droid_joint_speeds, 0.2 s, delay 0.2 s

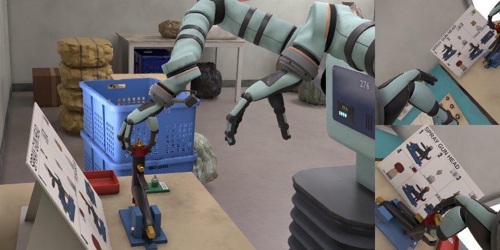R joints 114 61 -111 111 -133 59 -111, 547 -155 977, 0 -1 -100, 100 5 0, 30, tips 16 19 104, 21 60 105, 5 63 105. L joints 83 80 -44 135 115 -113 111, 419 203 1111, 0 0 -100, -100 0 0, 81, tips 13 10 103, 18 -89 104, 3 -90 105. Torso joints 239. Base. Camera 762 948 1350, -27 -92 -27, -96 27 4

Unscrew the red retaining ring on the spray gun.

[0.05, -0.13, 0.00, -0.02, -0.09, 0.37, 0.36, 0.58, 0.000, -0.021, -0.001, 0.001, 0.012, 0.001, 0.000, 0.014, 0.000, -0.02, 0.02, 0.02, 0.00, -0.01, 0.02, -0.03, 0.00, 0.000, 0.000, 0.000, 0.000, 0.000, 0.000, 0.000, 0.000, 0.000, 0.000, 0.000, 0.000, 0.00]
